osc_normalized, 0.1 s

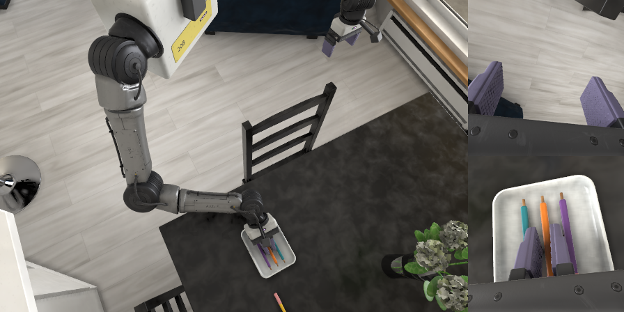R 569 -395 767, 65 -44 -62, -56 -83 0, 14. L 475 279 986, 5 -12 -99, -48 -87 8, 94. Base. Camera 490 -503 1774, -16 31 -94, 88 48 1

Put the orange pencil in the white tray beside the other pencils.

[-0.001, 0.001, 0.042, 0.000, 0.000, 0.000, 0.52, 0.000, 0.000, 0.000, 0.000, 0.000, 0.000, -1.00, 0.000, 0.000, 0.000]
